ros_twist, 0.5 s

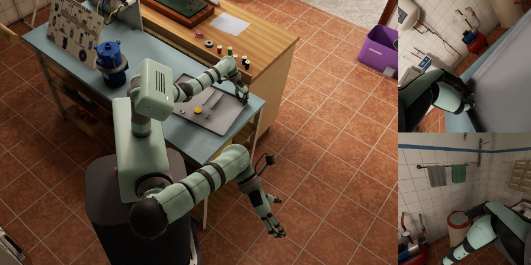R 370 -393 479, 68 -20 -71, -26 -96 2, 81, tips 13 -10 103, 18 89 104, 3 90 105. L 538 458 24, 0 0 -100, -69 73 0, 6, tips 13 -29 105, 20 -47 105, 5 -48 106. Base. Camera 49 -796 1438, 13 60 -79, 98 -20 1

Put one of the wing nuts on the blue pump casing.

right_twist: {linear: {x: 0.000, y: 0.000, z: 0.000}, angular: {x: 0.00, y: 0.00, z: 0.00}}
right_gripper: {position: 0.081}
right_thumb: {thumb_x: 0.000, thumb_y: 0.000, thumb_z: 0.000}
right_index: {index_x: 0.000, index_y: 0.000, index_z: 0.000}
right_middle: {middle_x: 0.000, middle_y: 0.000, middle_z: 0.000}
left_twist: {linear: {x: 0.000, y: -0.001, z: 0.201}, angular: {x: 0.00, y: 0.00, z: 0.00}}
left_gripper: {position: 0.000}
left_thumb: {thumb_x: 0.000, thumb_y: 0.000, thumb_z: 0.000}
left_index: {index_x: 0.000, index_y: 0.000, index_z: 0.000}
left_middle: {middle_x: 0.000, middle_y: 0.000, middle_z: 0.000}
cmd_vel: {linear: {x: 0.000, y: 0.000}, angular: {z: 0.000}}
